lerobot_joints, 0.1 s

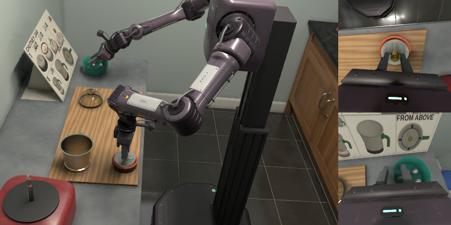R joints 17 50 -40 75 -8 -29 -120, 615 -420 103, 71 -17 -69, -10 -98 14, 34. L joints 45 46 -75 93 -71 -31 119, 405 202 75, 0 0 -100, 16 99 0, 31. Torso joints 884. Base. Camera 364 1357 1148, -7 -80 -60, -99 1 10
{"right_j1.pos": 17.3, "right_j2.pos": 49.7, "right_j3.pos": -39.6, "right_j4.pos": 75.3, "right_j5.pos": -8.0, "right_j6.pos": -29.1, "right_j7.pos": -120.0, "right_grip.pos": 31, "left_j1.pos": 44.9, "left_j2.pos": 45.5, "left_j3.pos": -75.3, "left_j4.pos": 93.4, "left_j5.pos": -70.6, "left_j6.pos": -31.0, "left_j7.pos": 119.2, "left_grip.pos": 28, "t1.pos": 883.8, "forward.pos": 0.0, "left.pos": 0.0, "turn_left.pos": 0.0}

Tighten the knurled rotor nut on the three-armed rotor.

{"right_j1.pos": 17.4, "right_j2.pos": 49.6, "right_j3.pos": -39.6, "right_j4.pos": 75.2, "right_j5.pos": -7.9, "right_j6.pos": -29.0, "right_j7.pos": -120.1, "right_grip.pos": 31, "left_j1.pos": 42.3, "left_j2.pos": 44.9, "left_j3.pos": -71.6, "left_j4.pos": 93.0, "left_j5.pos": -72.1, "left_j6.pos": -32.7, "left_j7.pos": 146.6, "left_grip.pos": 28, "t1.pos": 884.5, "forward.pos": 0.0, "left.pos": 0.0, "turn_left.pos": 0.0}
